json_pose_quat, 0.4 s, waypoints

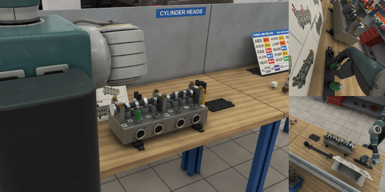R 601 -190 54, 1 1 -100, -43 -90 -1, 15, tips 15 29 125, 24 60 126, 6 59 126, -10 40 66, -22 39 59. Base. Camera -388 34 640, 79 -45 -42, -49 -87 3
{"arm": {"position": [0.601, -0.190, 0.054], "rotation": [0.005, -0.976, 0.219, -0.002], "gripper": 0.015, "thumb": [0.015, 0.029, 0.125], "index": [0.024, 0.060, 0.126], "middle": [0.006, 0.059, 0.126], "ring": [-0.010, 0.040, 0.066], "little": [-0.022, 0.039, 0.059]}, "base": [0.000, 0.000, 0.000]}

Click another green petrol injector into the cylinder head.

{"arm": {"position": [0.601, -0.189, 0.062], "gripper": 0.000, "thumb": [0.016, 0.044, 0.121], "index": [0.022, 0.053, 0.123], "middle": [0.006, 0.054, 0.123], "ring": [-0.010, 0.040, 0.062], "little": [-0.020, 0.040, 0.056]}}
